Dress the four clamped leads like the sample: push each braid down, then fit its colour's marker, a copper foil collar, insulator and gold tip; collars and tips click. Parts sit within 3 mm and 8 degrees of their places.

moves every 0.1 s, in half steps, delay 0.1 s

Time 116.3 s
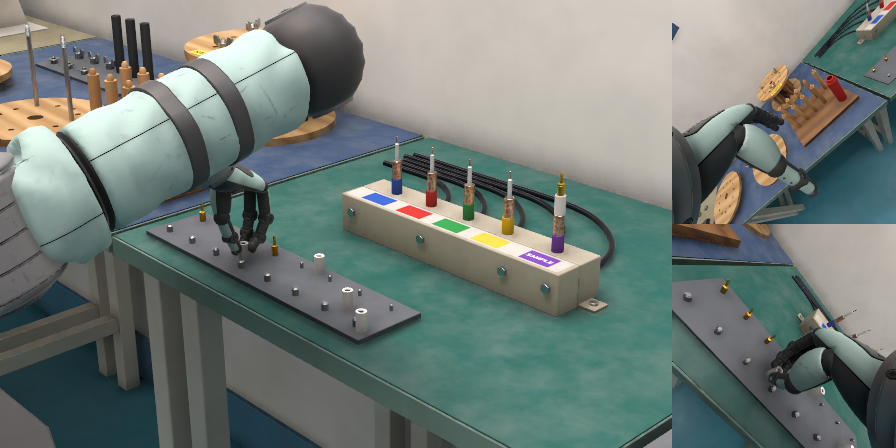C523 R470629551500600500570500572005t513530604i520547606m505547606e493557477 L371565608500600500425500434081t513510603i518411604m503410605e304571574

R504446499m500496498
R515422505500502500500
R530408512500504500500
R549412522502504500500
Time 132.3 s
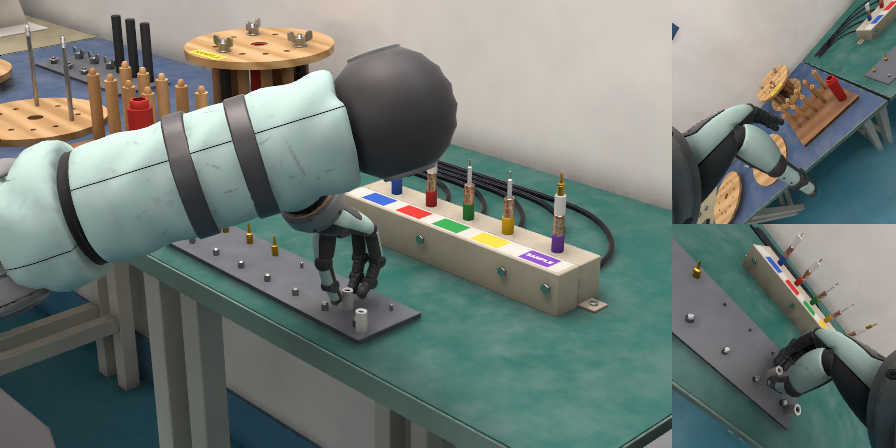C523 R500630518500600500575500566017t513524604i520554605m505554605e508557438 L371565608500600500425500434081t513510603i518411604m503410605e304571574

Rt500504500i500495500m500495500
hold
Rt500504500i500494500m500495500
Rt500504500i500494500m500494500
Rt500504500i500494500m500495500
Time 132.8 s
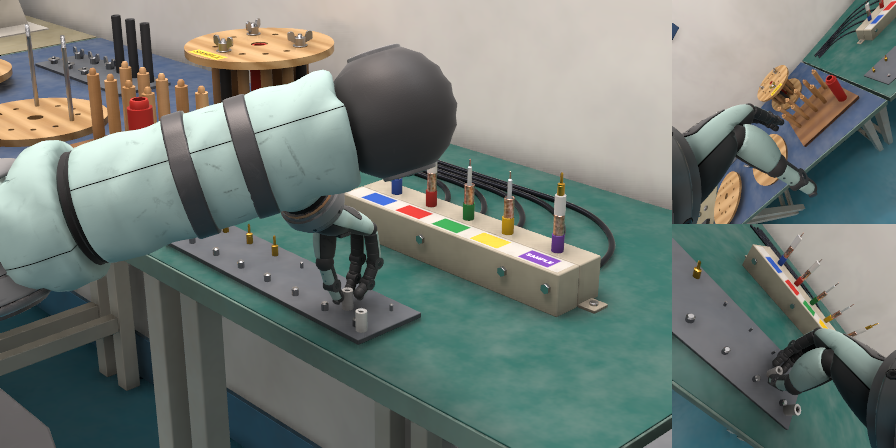C523 R500630519500600500575500566009t513528604i520549606m505550606e508557438 L371565608500600500425500434081t513510603i518411604m503410605e304571574

Rt500499500i500496500m500494500
Rt500503499i500498499m500499499
R501498496t501508497i499497498m500498498
Rt501510497
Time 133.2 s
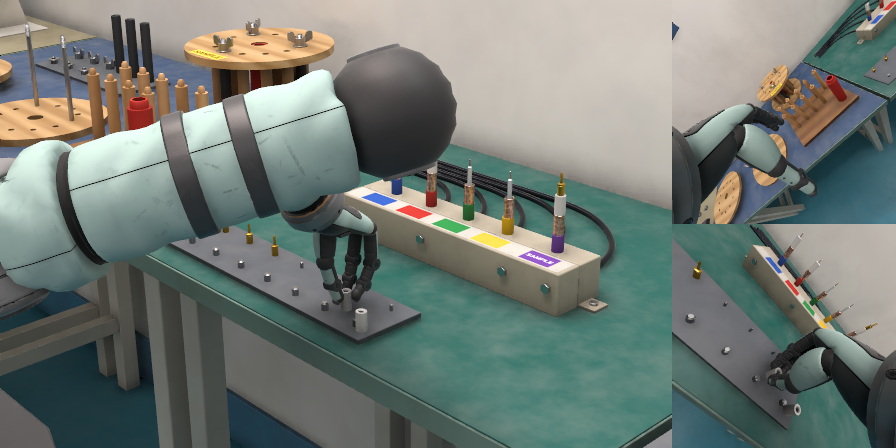C523 R500629519500600500575500566006t513527605i520545606m505545606e508557438 L371565608500600500425500434081t513510603i518411604m503410605e304571574

Ri499497499m500497499
R500484498i499496499m500496498
R500460498
R505434503
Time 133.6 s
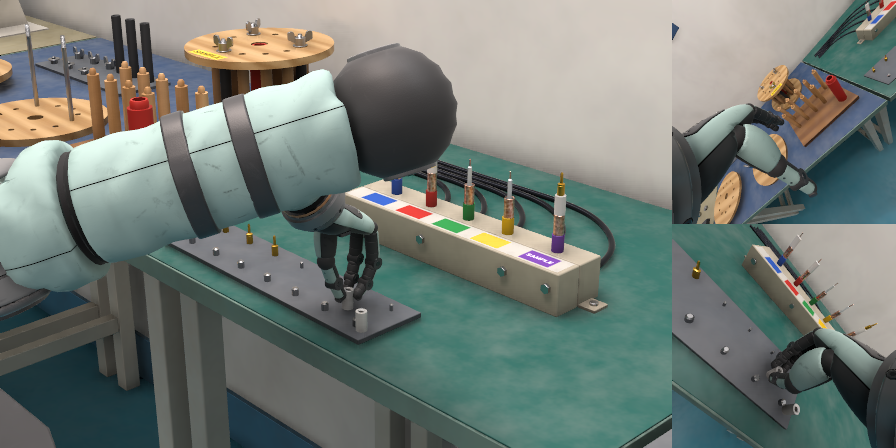C523 R501628518500600500575500566004t513530604i520546606m505547606e508556437 L371565608500600500425500434081t513510603i518411604m503410605e304571574

R514414513
R529410528
R543418541
R555432552
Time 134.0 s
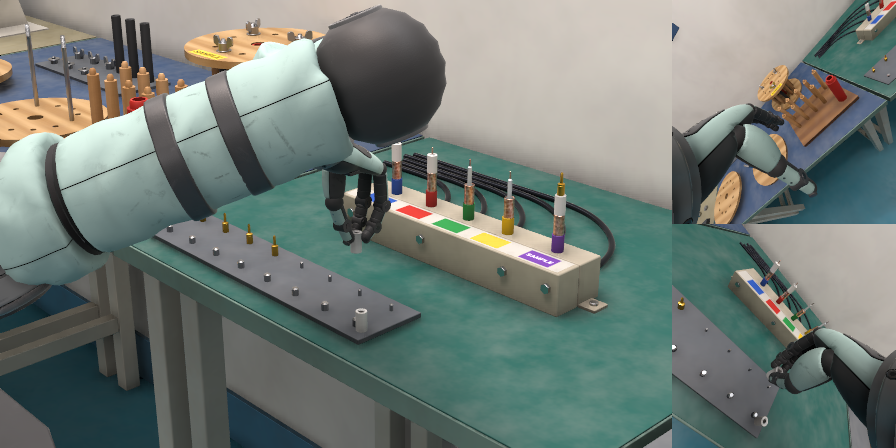C523 R504612522500600500575500566004t513530604i520546606m505547605e505549436 L371564608500600500425500434081t513510603i518411604m503410605e304571574

R561446561
R567460564
R570474567
R572486567
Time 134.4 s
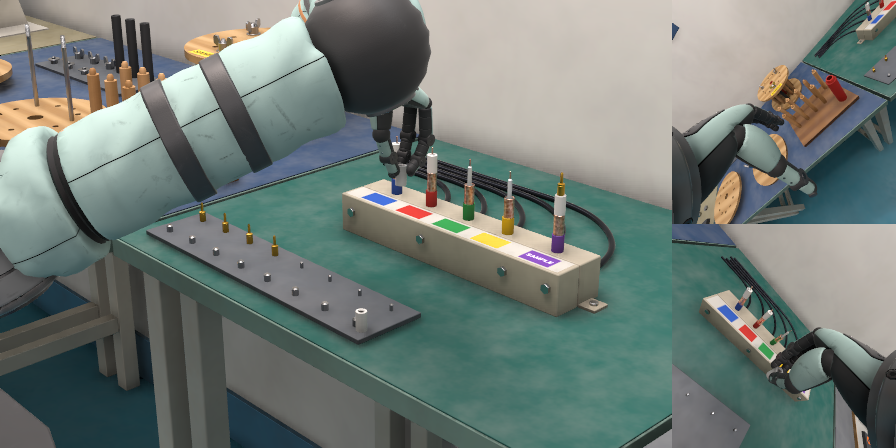C523 R517600536499600499575501566004t513530604i520546606m505547605e503547445 L371565608500600500425500434081t513510603i518411604m503410605e304571574

R572494567
R562500557
R545506540
R526506522
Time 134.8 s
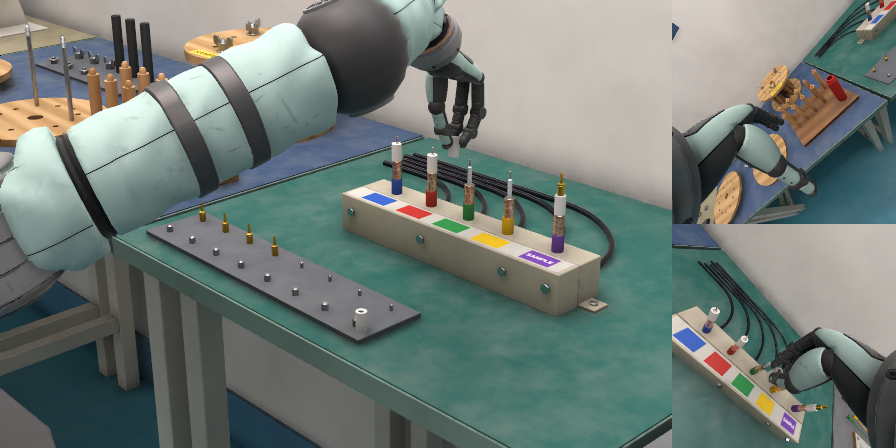C523 R533598551499600499575501566004t513530604i520546606m505547605e500552462 L371565608500600500425500434081t513510603i518411604m503410605e304571574

R511502506
hold
R501498496
hold
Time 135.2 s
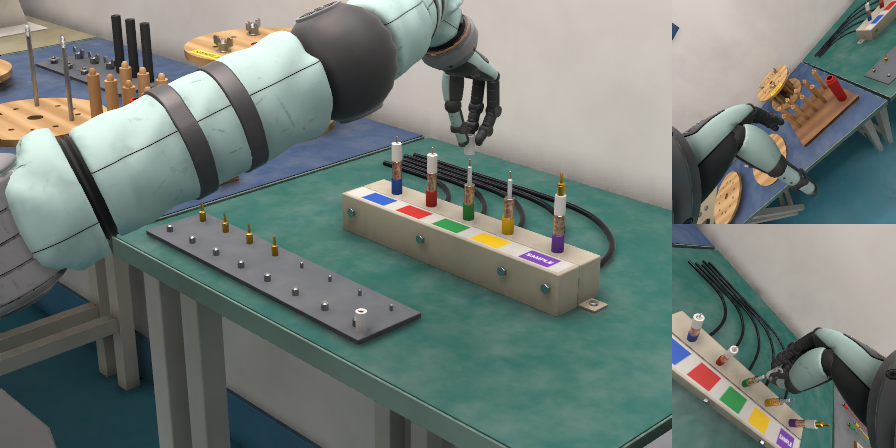C523 R536599554500600500575500566004t513530604i520546606m505547605e499555466 L371565608500600500425500434081t513510603i518411604m503410605e304571574

hold
hold
hold
R498510498
R498522500
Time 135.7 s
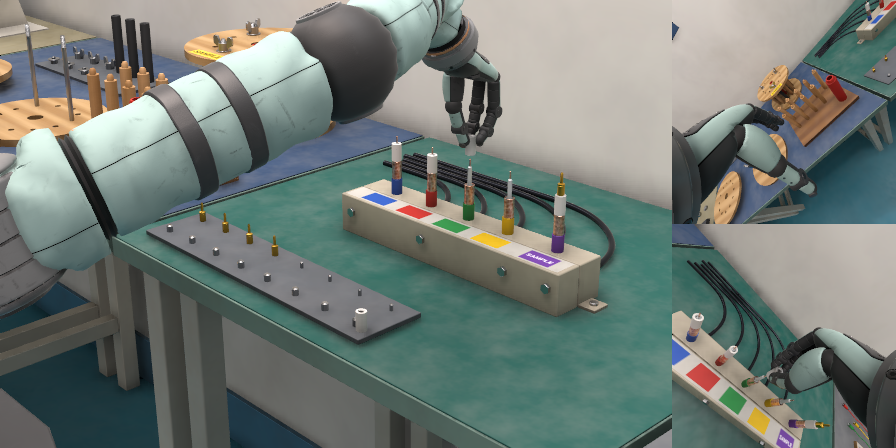C523 R536599554500600500575500566004t513530604i520546606m505547605e499555466 L371565608500600500425500434081t513510603i518411604m503410605e304571574

R500530498
R501532496
R499526496
R497518495
